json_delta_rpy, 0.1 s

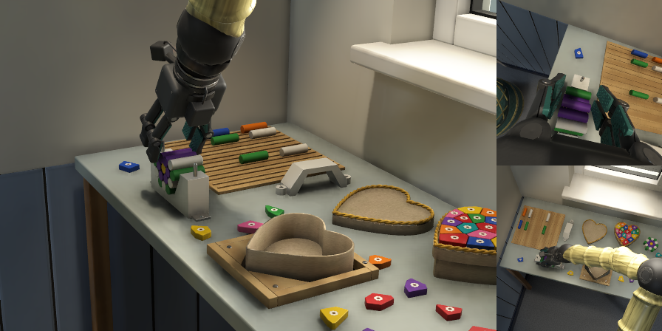R 723 -79 891, 22 53 -82, 92 -38 0, 58. Camera -123 -899 1295, 73 58 -35, 63 -78 1

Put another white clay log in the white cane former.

{"arm": {"position": {"x": 0.4, "y": 0.7, "z": 1.8}, "grip": 0.58}}
